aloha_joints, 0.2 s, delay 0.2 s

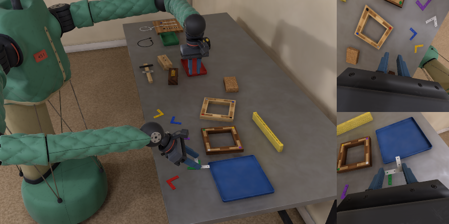R joints 87 50 -97 93 -115 36 30, 979 -260 63, 67 32 -67, 44 -90 1, 49. L joints 96 33 -87 90 95 -96 0, 849 107 217, 0 0 -100, -85 -53 0, 23. Torso joints 609. Camera 1248 -1109 953, -32 73 -60, 93 37 -4
[1.683, 0.580, -1.517, 1.579, 1.660, -1.680, -0.003, 0.21, 1.515, 0.875, -1.689, 1.622, -2.016, 0.636, 0.520, 0.45, 0.609]

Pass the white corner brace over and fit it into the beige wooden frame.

[1.654, 0.516, -1.532, 1.441, 1.627, -1.652, -0.474, 0.21, 1.544, 0.800, -1.670, 1.621, -1.619, 0.648, 0.022, 0.39, 0.609]
